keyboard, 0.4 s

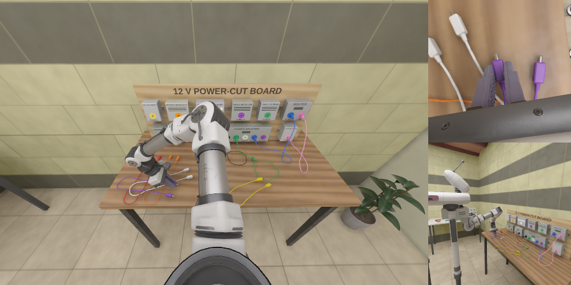R -204 608 402, 46 89 3, 7 0 -100, 13. Base. Camera 1434, 0 65 76, 100 0 0

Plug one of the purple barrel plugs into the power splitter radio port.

> a11 r75 w3 i1 q9 l1 x13
